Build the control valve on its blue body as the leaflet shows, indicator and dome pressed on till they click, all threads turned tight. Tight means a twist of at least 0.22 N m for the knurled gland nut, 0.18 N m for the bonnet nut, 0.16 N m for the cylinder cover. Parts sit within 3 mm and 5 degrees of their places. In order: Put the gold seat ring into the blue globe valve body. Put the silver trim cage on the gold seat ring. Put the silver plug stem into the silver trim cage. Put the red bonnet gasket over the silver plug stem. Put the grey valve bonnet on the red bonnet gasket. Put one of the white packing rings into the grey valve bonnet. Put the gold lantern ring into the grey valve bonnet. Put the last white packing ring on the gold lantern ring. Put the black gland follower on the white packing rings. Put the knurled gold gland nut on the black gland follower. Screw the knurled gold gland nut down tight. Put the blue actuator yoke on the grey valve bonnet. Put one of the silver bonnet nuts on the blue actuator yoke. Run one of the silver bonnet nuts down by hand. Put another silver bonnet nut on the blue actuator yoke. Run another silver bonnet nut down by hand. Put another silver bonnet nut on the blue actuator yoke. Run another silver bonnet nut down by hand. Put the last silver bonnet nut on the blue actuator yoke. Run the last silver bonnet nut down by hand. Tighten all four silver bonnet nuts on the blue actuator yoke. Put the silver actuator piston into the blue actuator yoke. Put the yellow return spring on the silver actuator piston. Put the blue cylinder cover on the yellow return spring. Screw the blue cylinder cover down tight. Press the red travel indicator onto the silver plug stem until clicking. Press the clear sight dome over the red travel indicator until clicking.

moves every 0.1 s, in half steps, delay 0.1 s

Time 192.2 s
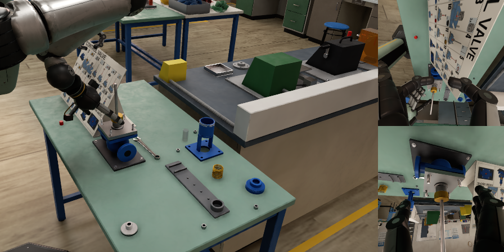C531 R437648515539577550421501561126t500426646i523575646m500574647r477574647e462545488 L410618592514597479583500556024t500522629i523398630m500480631r477398630e326535606

R532462538496506504500t500506499i500492500m500493500r500493500e539444440
R547444554494510508500t500509499i500490500m500490500r500490500e562446409
R557440557492510510500t500510500i500489500m500490500r500490500e559460407
R566444553492510508500t500509500i500489500m500490499r500489500e544466420
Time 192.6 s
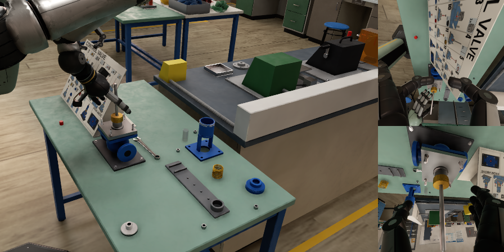C531 R445640524540581544425501566115t500433645i523566647m500565647r477565647e469536478 L410618592514597479583500556024t500522629i523398630m500480631r477398630e326535606

R572448547494510508500t500508500i500489500m500490500r500489500e531472431
R578458540494510508500t500506500i500489500m500490500r500489500
R587470528492510508500t500506500i500489500m500490500r500489500
R595484519492510510500t500506500i500495500m500491500r500496500
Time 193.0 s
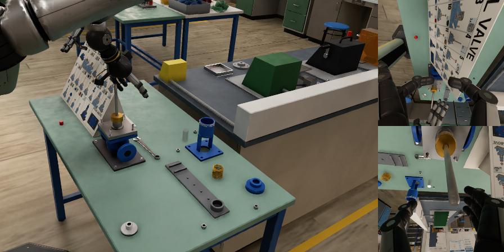C531 R461630535538585536430501571095t500441646i523553647m500553647r477552647e476530463 L410618592514597479583500556024t500522629i523398630m500480631r477398630e326535606

R600498509494510510500t500507500i500495500m500496500r500496500
R600512501494510508500t500508499m500497500r500497500e517516471
R598522497494510508500t500502500i500497500m500498500e513520483
R594528495494508508500t500518499i500488499m500488499r500488499e513526489
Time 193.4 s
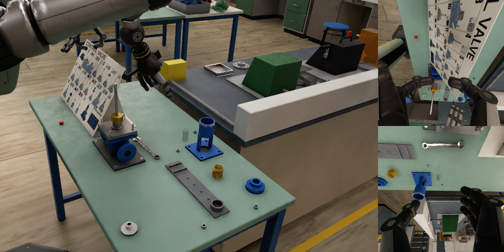C531 R483631537534590528435501576081t500448645i523547647m500547647r477547647e481533454 L410618591514597479583500556024t500522629i523398630m500480631r477398630e326535606

R592534494494508508500t500500499i500499500m500499500r500499500
R590538494496510508500t500502500
R590544494496510508500m500505500r500505500
R586544496496508506500t500499500i500503500
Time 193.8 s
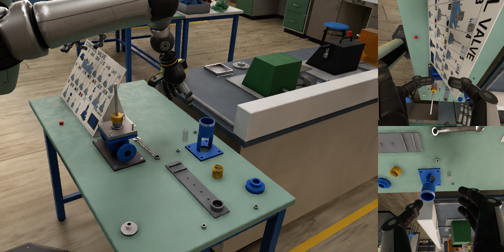C531 R503639537530593522440500580074t500452645i523544647m500544647r477544647e484539453 L410618592514597479583500556024t500522629i523398630m500480631r477398630e326535606

R584544496
R572538497500502500500
R558532497e495526524
R542522498e495520520
